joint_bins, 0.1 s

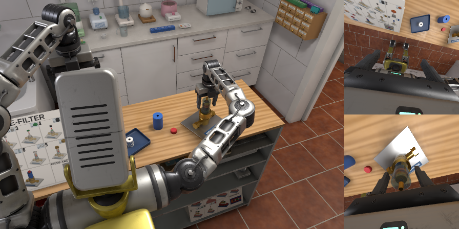R joints 114 64 -116 65 101 -90 1, 475 -510 129, 0 0 -100, -5 -100 0, 68. L joints 161 0 -125 58 -16 109 -132, 341 13 464, 0 0 -100, 0 -100 0, 110. Torso joints 407. Base. Camera -332 -29 931, 68 -26 -68, -35 -94 1

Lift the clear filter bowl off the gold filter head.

128 128 128 128 128 128 128 158 128 128 128 128 128 128 128 255 128 128 128 128
